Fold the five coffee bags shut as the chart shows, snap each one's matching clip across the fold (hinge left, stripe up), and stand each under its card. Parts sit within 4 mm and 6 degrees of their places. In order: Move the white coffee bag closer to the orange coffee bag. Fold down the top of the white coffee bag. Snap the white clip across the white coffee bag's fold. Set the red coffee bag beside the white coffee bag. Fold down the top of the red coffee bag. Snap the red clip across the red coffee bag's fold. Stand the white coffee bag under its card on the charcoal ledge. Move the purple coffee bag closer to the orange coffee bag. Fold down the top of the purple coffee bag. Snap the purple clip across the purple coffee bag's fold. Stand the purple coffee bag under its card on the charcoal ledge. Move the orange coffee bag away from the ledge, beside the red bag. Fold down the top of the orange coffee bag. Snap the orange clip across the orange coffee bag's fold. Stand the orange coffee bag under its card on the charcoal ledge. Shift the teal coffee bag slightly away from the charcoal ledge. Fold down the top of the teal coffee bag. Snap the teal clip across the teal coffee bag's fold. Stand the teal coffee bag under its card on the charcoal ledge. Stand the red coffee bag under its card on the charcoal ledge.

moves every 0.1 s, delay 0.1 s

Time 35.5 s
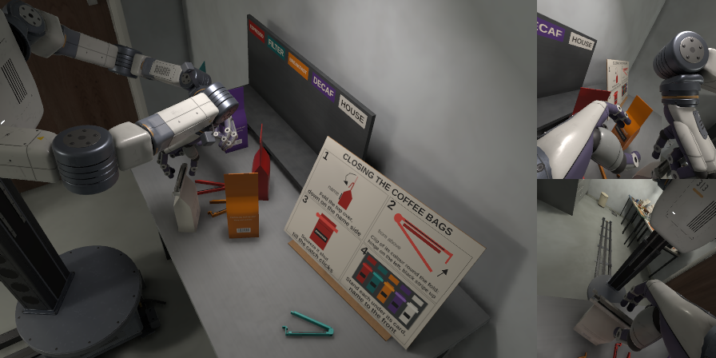C545 R446679433498600496400498497046t515515625i524577626m506576626r490543559l478540554e421620380 L466671454480548414404506526046t515483624i523422625m506420625r490460566l479461559e385667551

R499475493501509499500t500478498m500525499r500497504l501499504 L532467503534498492500t500493500i500505500m500510500
R498479487502518499500i500513498r500498504l501499504e496489469 L532471502534496493500t500498500i500504500e527475490
R497488481502526499500i500504499r500499504e492493457 L532480500534493495500t500501500i500501500m500501500e541458474
R496494476502532499500e487498448 L535488499534491496500t500496499i500504499m500502499r500499499e540455469
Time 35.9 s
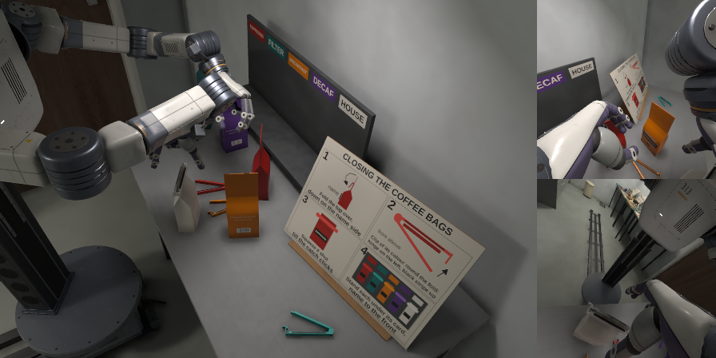C545 R445669430499600499401499514096t515488623i524605625m506605625r490540564l479539558e420616373 L479660457489583446403504525030t515476624i523431625m506431625r490460566l479461559e404649547

R495497473502534500500r500500502l500500501e483502446 L535493499533490496500t500501500i500501500m500501500r500499500e536459463
R496497473502535502500e479503447 L531500499530490497500t500496499i500502499m500503499
R496496472502535504500 L526501500525491497500t501493499i500503500m500504499r500500498l500500498
R496496472501534505500 L518502500519494498500t500499500i500500501m500501500r499500500l501500500
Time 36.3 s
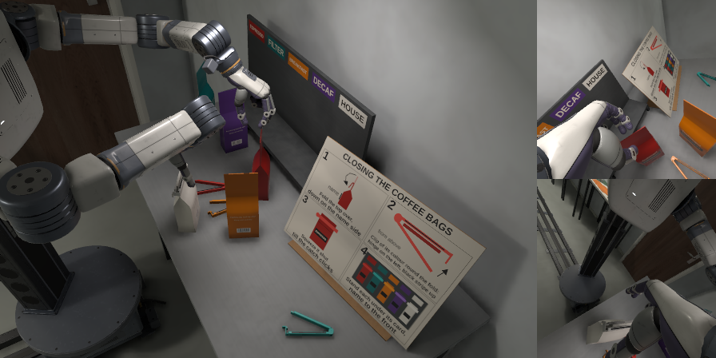C545 R443668419498600501420497560096t515488623i524606624m506606625r490540566l479539559e413616351 L494658458498599487401500511025t515474624i523433625m506433625r490459566l479461559e418633533

R497496472501534505500e472498456 L509502499510497499500t500502501i500498501m500498501l500500501
R497495472501534505500e469495458 Lr500500502
R497495471501534507500 L500500500
R498495470502533507500
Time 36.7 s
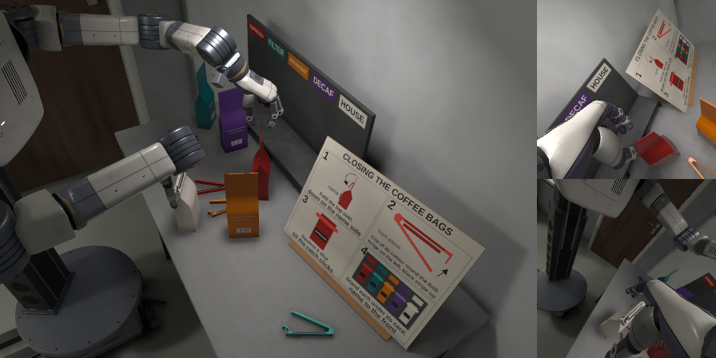C545 R442666407492600505459492591096t515488623i524606624m506606625r490540566l479539559e401616332 L497659459500600500400500507026t515474624i523432626m506432625r490460566l478461560e422629525

R498496469502534508500
R498496468502533508500e462497469
R499496468503533509500e462496472
R499495467503533509500e460497475
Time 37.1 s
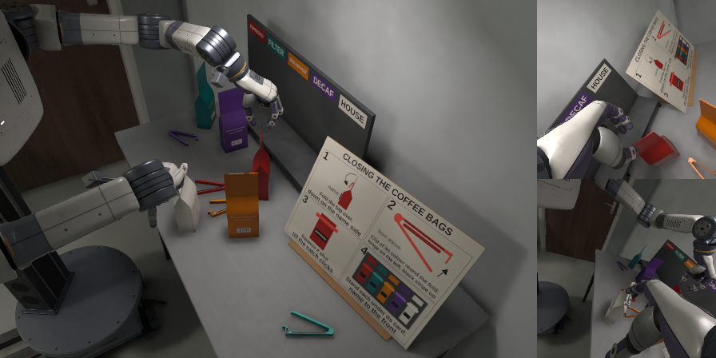C545 R441664394485598514507487599096t515488623i524606624m506606625r490540566l479539560e386616318 L497659459500600500400500507027t515474625i523432626m506432625r490459566l478461560e422629525

R498496467503533510500e459499478
R499495465504533510500e459498481
R499495464505533510500e459499483 L500500500
R499495463505533511500e459499486
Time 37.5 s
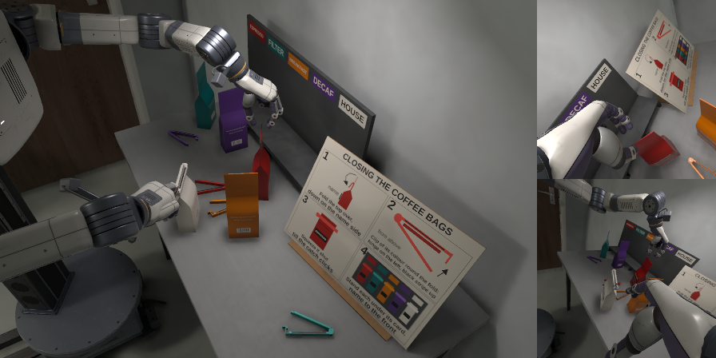C545 R440662381481594528554486583096t515488623i524606624m506606625r490540566l479539560e369615309 L497659459500600499400500507027t515474625i523432626m506432625r490459566l478461560e422629525

R499496464506532511500e462500489
R499496464506532511500e462500491
R498496464507531511500e465501493
R499496464507530510500e467501495
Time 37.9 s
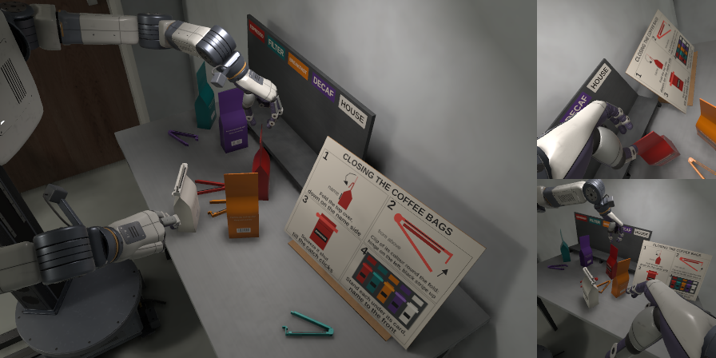C545 R439660366483588545588492548096t515488623i524606624m506606625r490540566l479539560e353614304 L497659459500600499400500507027t515474625i523432626m506432625r490459566l478461560e422629525

R499497470506525508500
R499498479505518506500
R499499489503510504500
hold
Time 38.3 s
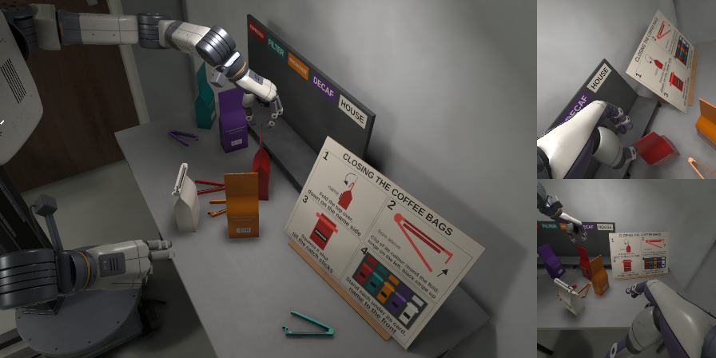C545 R439658355491582557599499517096t515488623i524606624m506606625r490540566l479539560e341615302 L497659459500600500400500507027t515474625i523432626m506432625r490459566l478461560e422629525

hold
hold
hold
Ri498500500m500493501
Ri496500500m499467495
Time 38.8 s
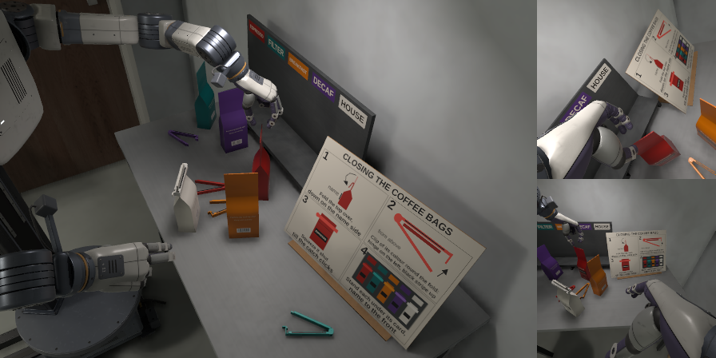C545 R439658355491582557599500515096t515488623i524606624m506606625r490540566l479539560e340615302 L497659459500600500400500507027t515474625i523432626m506432625r490459566l478461560e422629525

Ri493500499m499444473
Ri493500499m500449456
Ri498501500m499472460
Ri498504498m500493478
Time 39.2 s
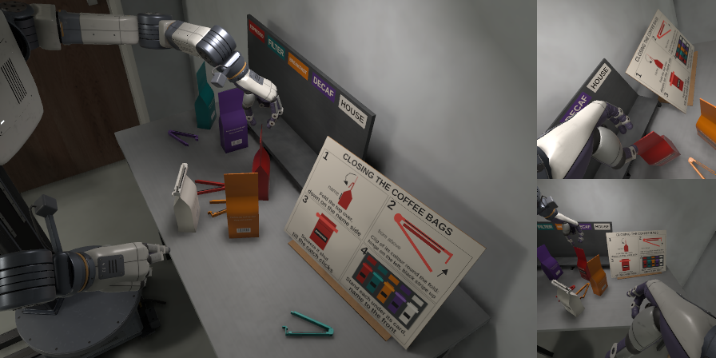C545 R439658355491582557599500516071t515488623i517601625m505547591r490540566l479539560e340615302 L497659459500600500400500507027t515474625i523432626m506432625r490459566l478461560e422629525

Ri498503499m501499491
Rm501500495
hold
hold
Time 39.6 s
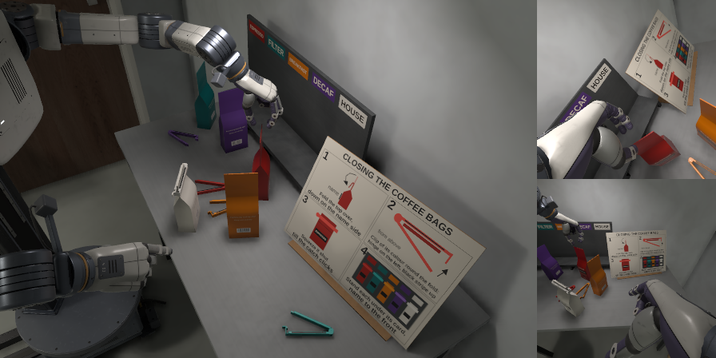C545 R439658355491582557599500516072t515488623i515606624m506544575r490540566l479539560e340615302 L497659459500600500400500507027t515474625i523432626m506432625r490459566l478461560e422629525

Rt500510502i500495502 L500509500501499500500t500494500i500506500m500505500
Rt500517502i500489502 L500517499
Rt500515501i500489501 L500523499t500494500i500506500m500505500
Rt500510500i500488500 L500523500t500495500i500506500m500505500
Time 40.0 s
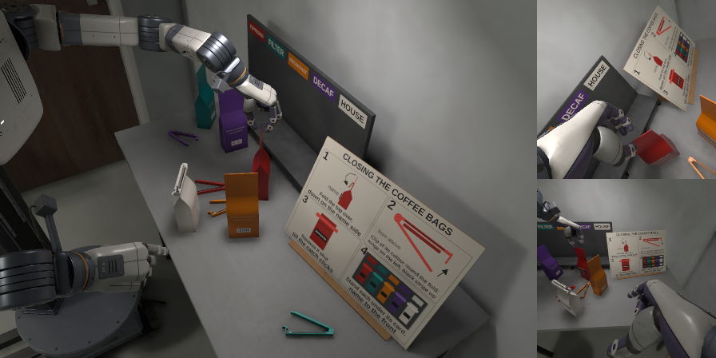C545 R439658355491582557599500516055t515500625i515597626m506544574r490540566l479539560e340615302 L497663459500600500400500506017t515469625i523437626m506436625r490459566l478461560e422630525

Rt500509499i500490499 L500518500t500495500i500506500m500505500
Rt500512500i500489500 L500512500t500495500i500506500m500505500
Rt500512500i500488500 Lt500495500i500507500m500506500
Rt500506500 Lt500495500i500506500m500506500
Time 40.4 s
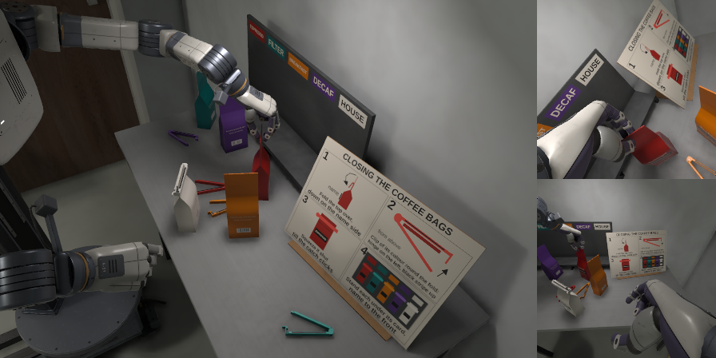C545 R439658355491582557599500516035t515513625i515583625m506544574r490540566l479539560e340615302 L497670459500600500400500506005t515463625i524444626m506442626r490459566l478461560e421634525

Rt500503500m500500499r500500499 Lt500495500i500505499m500506500
Ri500496500m500499500r500501500 Lt500496499m500502499
Rt500502500i500496500m500500501 Lt501489495i498507497m500504497r500500498l500500498
Rm500500501 Lt502482492i497510496m499507495r500500497l501500497
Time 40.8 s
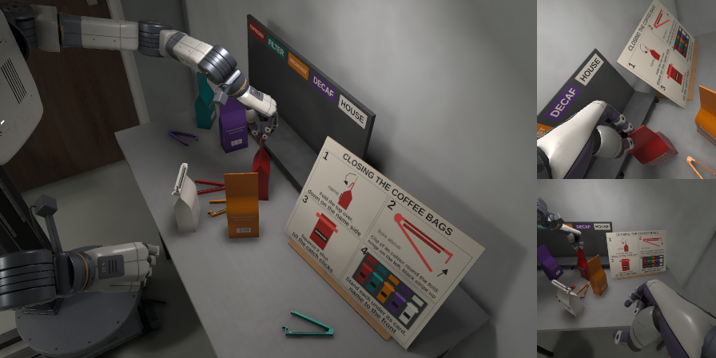C545 R439658355491582557599500516026t515518625i515575625m506543574r490540566l479539559e340615302 L497670459500600500400500506000t515461625i524448626m506447626r490459566l478461560e421634525

Rt501511498i501490498m500500498r500500498l500501498 Lt502480491i497511495m499508495
Rt500503499i500497499m500500499r500499500l500501500 Lr500500497l501499497
Rt500509499i501492499m500500498r500500498l500500499 Lr500500497
Rt499496501i499505501m500500501r500500501l500500501 L500497500l500500498
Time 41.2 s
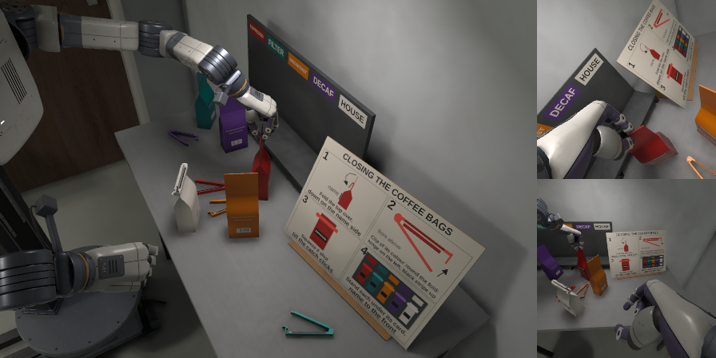C545 R439658355491582557599500516016t516524624i516568624m506543573r490540565l478540559e340615302 L497670459500600500400500506000t515459624i524449625m506447624r490460562l479460556e421634525

L499488500r500500497l500500498
Ri499505501 L498477499
L493469495500502500500r500500497l500499498
L485467489500505500500
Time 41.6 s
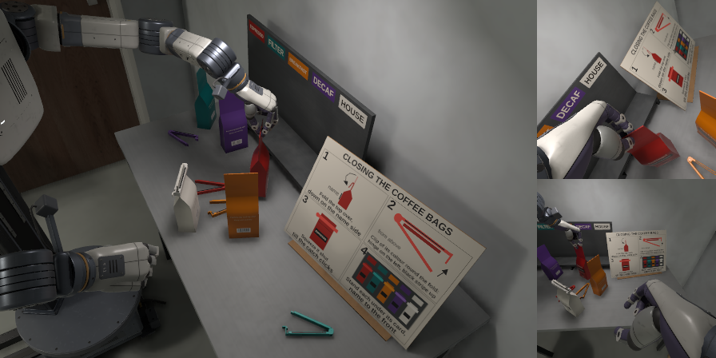C545 R439658355491582557599500516021t515521624i515572625m506543574r490540566l478539559e340615302 L497664458500600500400500506000t515459624i524449625m506447625r490460559l479460554e421633525

L474464482500507500500e502485502
L466463477500509500500i497511496r499499498l500499498e503483500
L461463474500510501500e503483498
L460465472500509501500e504484493
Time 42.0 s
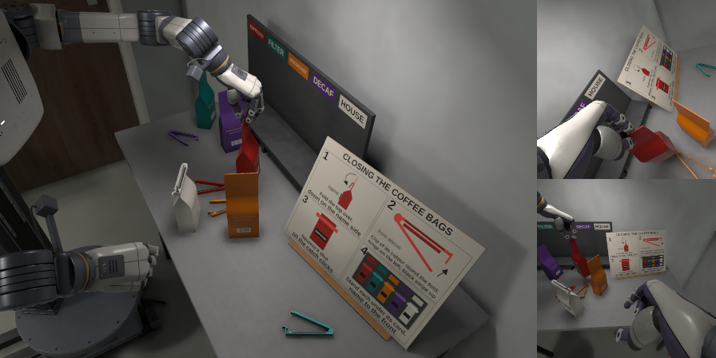C545 R439658355491582557599500516022t515521625i515572625m506543574r490540566l478539559e340615302 L485650451501600500402500517000t515459624i524449626m506447624r490459557l478459552e422627525

L461467469500508501500r500498499e505485488
L463470465500507501500e507485479
L469477457500506500500e508487470
L475486450500505500500e508489462
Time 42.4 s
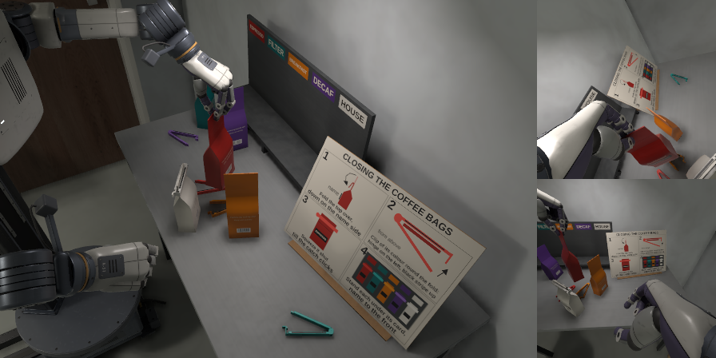C545 R439658355491582557599500516022t515521625i515572625m506543574r490540566l478539559e341615302 L469637437500600500404500528000t515459624i524449626m506447625r490457556l478459551e424620520

L479497445500507501500e507492457
Re500500500 L482506446500510501500e504499461
L487520453500519500500e501511474
L493533462500528500500e499520486
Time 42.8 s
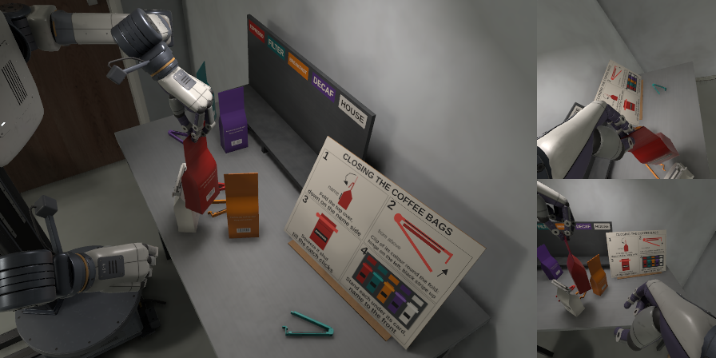C545 R439658355491582557599500516022t515521625i515572625m506543574r490540566l478539559e340616302 L461636415500600501409499540000t515459624i525449626m506447625r490457556l478459551e427618504

L499543473500533500500e498527495
L502545479499534500500
L503543484499529500500
L502538489499522500500
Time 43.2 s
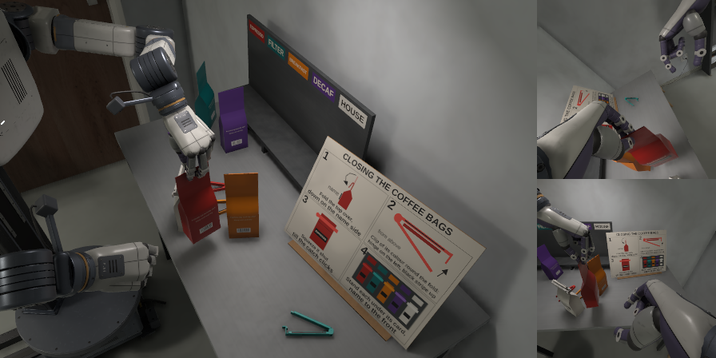C545 R439658355491582557599500516022t515521625i515572625m506543574r490540566l478539559e341615302 L460654403500600501436499577000t515459624i525449626m506447625r490457556l478459551e426627499

L501531494499513500500
L500525498
L500514500
hold
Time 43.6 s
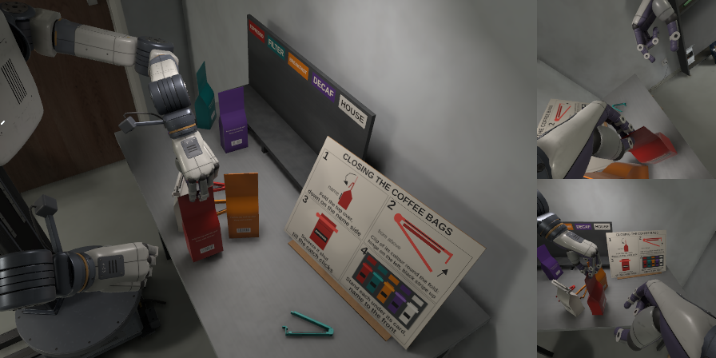C545 R439658355491582557599500516022t515521625i515572625m506543574r490540566l478539559e340615302 L460666401499600501449499586000t515459624i525449626m506447625r490457556l478459551e425635499

hold
hold
L499504501499497499500t503481492i496511495m500508496
L499509503498494499500
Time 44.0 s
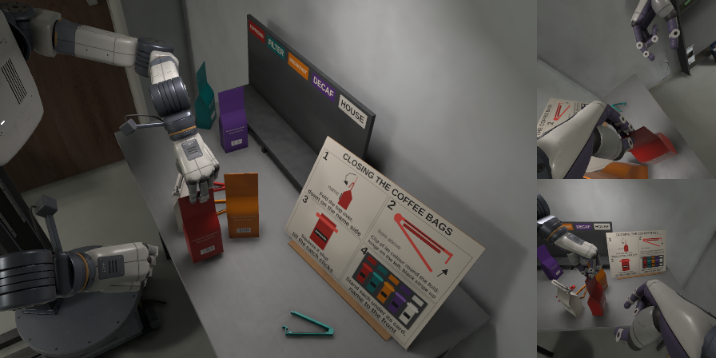C545 R439658355491582557599500516022t515521625i515572625m506543574r490540566l478539559e340615302 L461667401500600500448500585000t515459624i524449626m506447625r490457556l478459551e425636499

L498509504494494497500
L497505505489496493500
L496503507483498490500
L495502508478499487500e483531538
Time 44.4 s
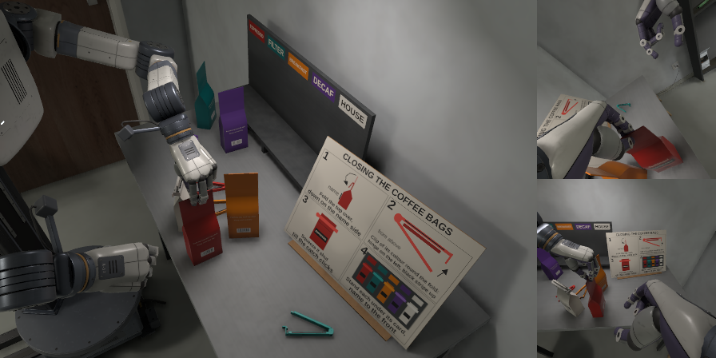C545 R439658355491582557599500516022t515521625i515572625m506543574r490540566l478539559e340615302 L460670402507599489443513581000t515459624i523449626m507447625r490457556l478459551e423641504

L495502509476500486500
L495503508476501486500
L496504507476500486500
L496504506476500486500
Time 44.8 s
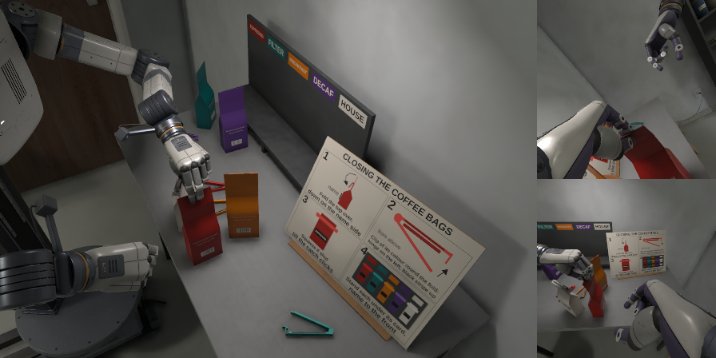C545 R439658355491582557599500516022t515521625i515572625m506543574r490540566l478539559e340615302 L459670404525587457449550570000t515459624i523449626m507447625r490457556l478459551e414656519

L496504506480500488500
L497504505484500490500
L498502502491500494500
hold
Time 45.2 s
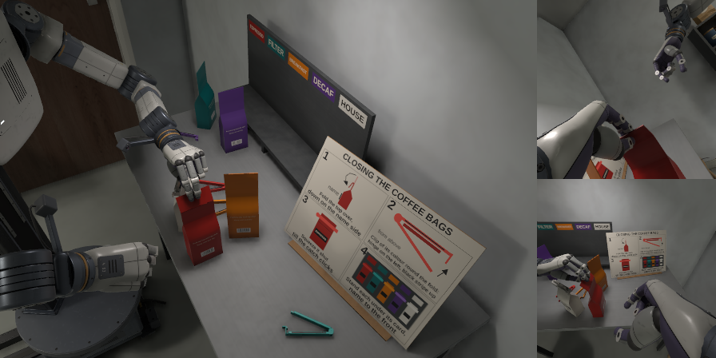C545 R439658355491582557599500516022t515521625i515572625m506543574r490540566l478539559e340615302 L458671406538567436459574553000t515459624i523449626m507447625r490457556l478459551e400673524

hold
hold
R502501506505505497500 L500500500t503486495i498508497m499506497
R504503512510511494500 Lt501495499i499503499m499502499
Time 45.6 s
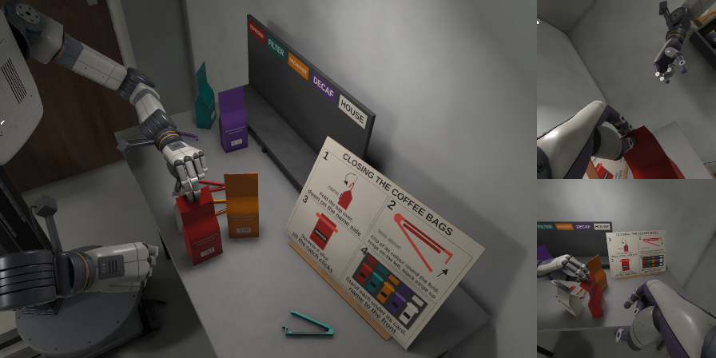C545 R439658355492581558599500515022t515521625i515572625m506543574r490540566l478539559e340615302 L458671406538566436459575553000t515459624i523449626m507447625r490457556l478459551e398674524

R504506518516517492500 Lt500501500i500499500m500499500
R505507523520521490500 L499499502t500503500i500497500m500497500
R506507525523523488500 L496493508t500505500i500495500m501495500
R506508526524523488500 L493487517501499501500t500518500i501478501m500484500r500502504l500500503
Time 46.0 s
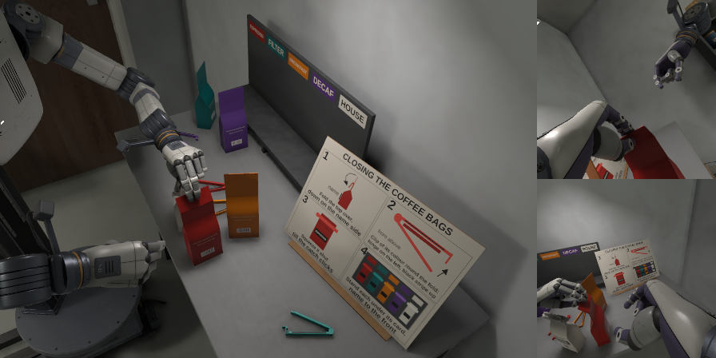C545 R443660364518565574598487488022t515521625i515572625m506543574r490540566l478539559e336616302 L457671406538566436459575553002t515462624i523446626m507444625r490457556l478459551e398674524

R505508525524522488500 L495486528507498503500t500528500i500474500m500477500r500501504l500501503
R504507526525521487500 L499489537513497505500t500524500m499482500r500502507l501502506
R504506527525522488500 L504494546519498507500i500486499m499484500l500501504
R505506527525523489500 L507502551524499508500i500493499r500500504
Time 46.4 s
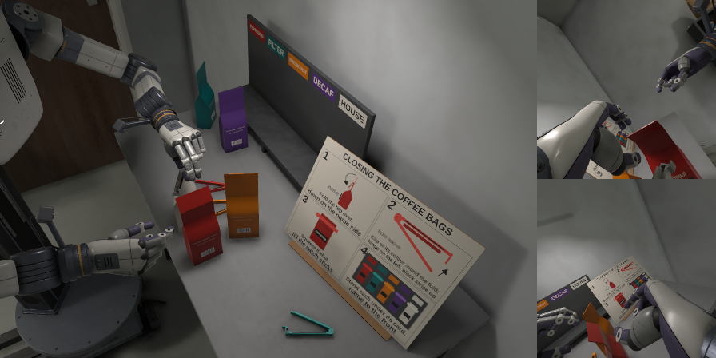C545 R446662375551530580586481452022t515521625i515572625m506543574r490540566l478539559e341618302 L456666419537575446454566560052t515488624i524421626m507422625r490459562l479460556e400667534

R505506527524525491500 L507512552525502509500t500502500r500500502l500500502
R505505528522526492500 L505523549523505510500r500500502
R507505527518523495500e562539532 L504534542520507511500
R511507526514519497500e554535535 L503542535518509510500r500500501l501500501
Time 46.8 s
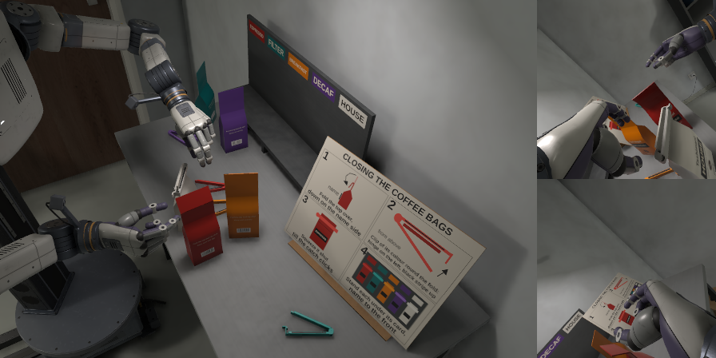C545 R449663386579499562562492422022t515521625i515572625m506543574r490540566l478539559e364631308 L458673441525593474451536579061t515491624i524415625m507415625r490460565l478460558e404646549

R517510522508512499500 L504548529516511510500r500500501
R520513518 L506550525514512509500
R513514513 L507551522511513509500l500501501
R504515511 L508549521509513508500
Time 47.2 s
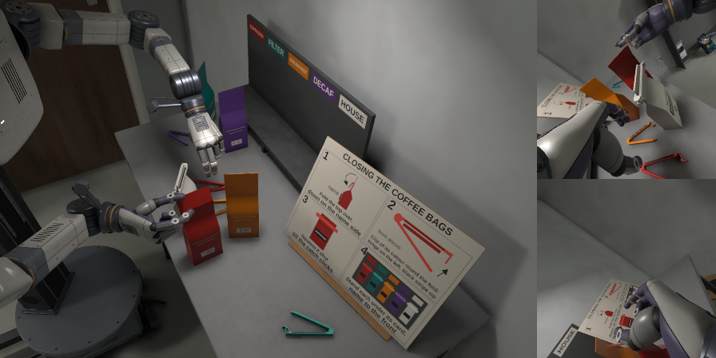C545 R456667394586492550550500413022t515521625i515572625m506543574r490540566l478539559e381643321 L459694454509599492461511592062t515492624i524415625m507415625r490460566l479460559e405640551

R498516509 L507540517506511506500
R496517509 L505530512504509504500
R496518507e505510509 L503516507502505502500
R498518504e504509508
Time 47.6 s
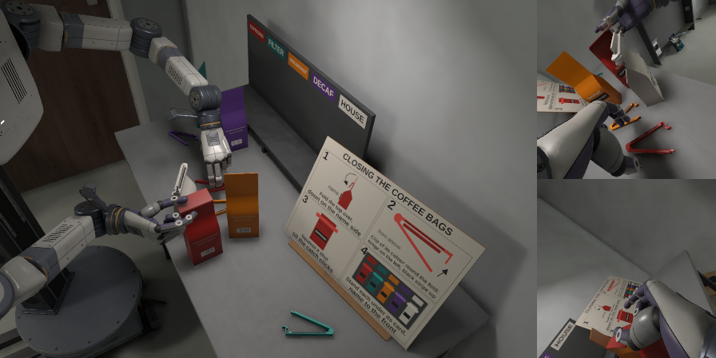C545 R455674398586492550550500413022t515521625i515572625m506543574r490540566l478539559e384648325 L462709461500600500475500597062t515492624i524415625m507415625r490460566l479461560e407645546

R500519501e502508506
R500518499e500508505
R500511498e500505504
hold
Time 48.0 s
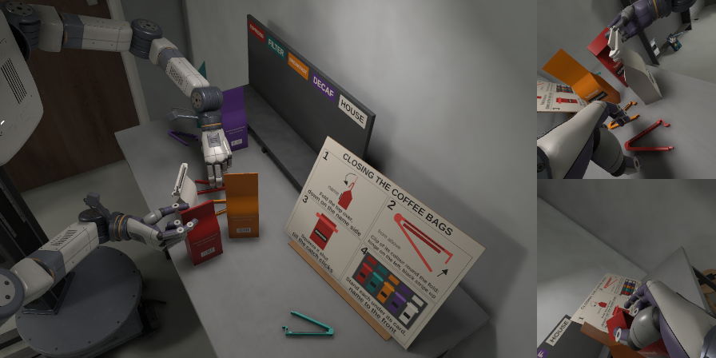C545 R455682398586492550550500413022t515521625i515572625m506543574r490540566l478539559e385651328 L462710461500600500475500597062t515492624i524415625m507415625r490460566l479461560e407645546

hold
R500500500500500500500
R500500501t499501500i500495500 L500501500t500495500i500505500m500505500
R498501503501501500500 L501509500
R497502505t500501500i500494500 L501517500t500495500i500505500m500505500
